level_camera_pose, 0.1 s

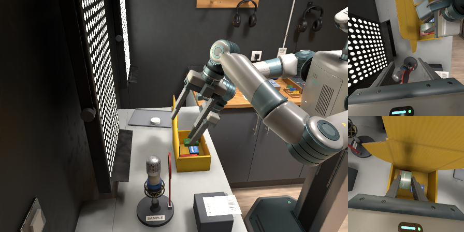R 83 626 867, -47 88 -4, -9 -1 100, 37. L 44 442 727, -43 90 1, 90 42 10, 81. Base. Camera 754, 0 51 86, 100 -1 0
R521657467453588496491499600037 L511611432457590501590542510081 B500500500

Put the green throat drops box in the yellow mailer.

R521657465454588495490500600034 L511611432458591501590542510082
